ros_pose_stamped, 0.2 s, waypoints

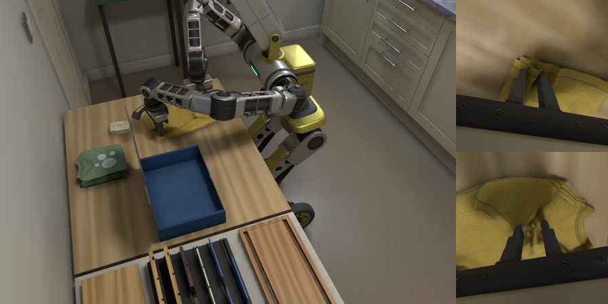R 341 -37 31, 0 0 -100, -100 -5 0, 30. L 535 67 21, 0 0 -100, 24 -97 0, 20. Base. Camera 613 1231 1052, -21 -67 -71, -95 32 -2
right_pose: {position: {x: 0.3410, y: -0.0367, z: 0.0312}, orientation: {x: 0.726, y: -0.688, z: 0.000, w: 0.001}}
right_gripper: {position: 0.0296}
left_pose: {position: {x: 0.5349, y: 0.0672, z: 0.0207}, orientation: {x: -0.993, y: -0.122, z: 0.001, w: 0.000}}
left_gripper: {position: 0.0199}
base: {forward: 0.0000, left: 0.0000, turn_left: 0.000}

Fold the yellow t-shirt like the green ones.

right_pose: {position: {x: 0.3568, y: -0.0525, z: 0.0612}, orientation: {x: 0.795, y: -0.606, z: 0.000, w: 0.000}}
right_gripper: {position: 0.0326}
left_pose: {position: {x: 0.5380, y: 0.0514, z: 0.0247}, orientation: {x: -0.992, y: -0.126, z: -0.005, w: -0.002}}
left_gripper: {position: 0.0229}
base: {forward: -0.0002, left: 0.0000, turn_left: 0.000}
